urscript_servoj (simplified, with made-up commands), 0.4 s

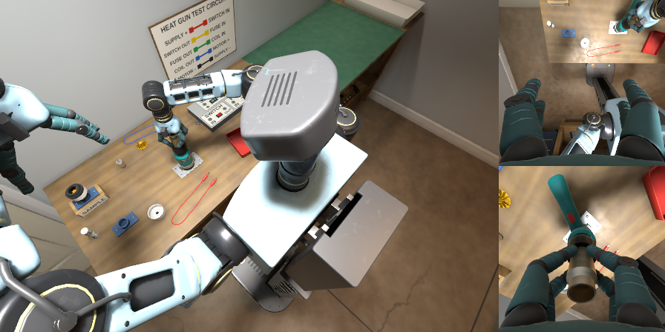R joints 91 -1 -88 60 90 -92 -162, 519 47 184, 0 0 -100, -73 -68 0, 10, tips 19 -13 131, 19 13 131, -19 14 130, -19 -14 131. L joints 1 147 31 81 -31 115 -68, 342 291 558, 0 0 -100, 0 -100 0, 112, tips 19 66 131, 19 -66 131, -19 -66 131, -19 66 131. Torso joints 722. Base. Camera -34 214 887, 35 -35 -87, -72 -70 -1
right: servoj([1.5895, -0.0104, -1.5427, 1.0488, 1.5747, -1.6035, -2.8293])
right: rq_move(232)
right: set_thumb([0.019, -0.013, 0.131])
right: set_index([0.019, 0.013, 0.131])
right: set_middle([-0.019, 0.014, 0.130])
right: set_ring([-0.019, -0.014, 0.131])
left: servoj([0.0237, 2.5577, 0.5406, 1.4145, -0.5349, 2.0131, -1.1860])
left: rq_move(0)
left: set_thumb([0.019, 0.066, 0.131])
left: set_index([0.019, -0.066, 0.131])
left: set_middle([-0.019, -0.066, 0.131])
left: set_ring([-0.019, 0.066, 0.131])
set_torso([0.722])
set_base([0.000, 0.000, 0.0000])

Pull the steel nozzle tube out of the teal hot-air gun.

right: servoj([1.6255, -0.0141, -1.5166, 1.0378, 1.5921, -1.6436, -2.8345])
right: rq_move(255)
right: set_thumb([0.019, -0.006, 0.127])
right: set_index([0.019, -0.002, 0.124])
right: set_middle([-0.019, 0.001, 0.124])
right: set_ring([-0.019, 0.000, 0.124])
left: servoj([0.0247, 2.5571, 0.5405, 1.4154, -0.5349, 2.0133, -1.1857])
